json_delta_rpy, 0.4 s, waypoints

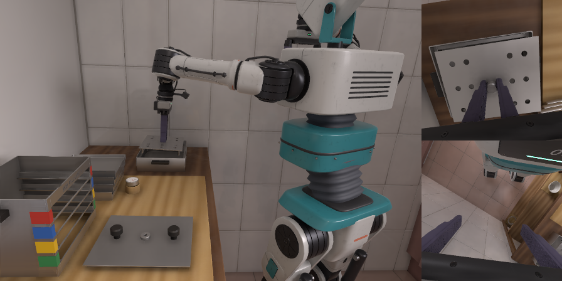R 290 -92 391, 0 0 -100, 0 100 0, 128. L 560 374 107, -2 7 -100, -91 40 4, 21. Base. Camera -525 716 460, 84 -44 -30, -46 -89 4

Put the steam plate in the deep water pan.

{"right": {"position": {"x": 0.3, "y": -0.1, "z": -0.8}}, "left": {"position": {"x": 6.1, "y": -0.3, "z": -33.4}, "rotation": {"roll": -0.4, "pitch": 0.1, "yaw": -0.1}, "grip": 0.00}}
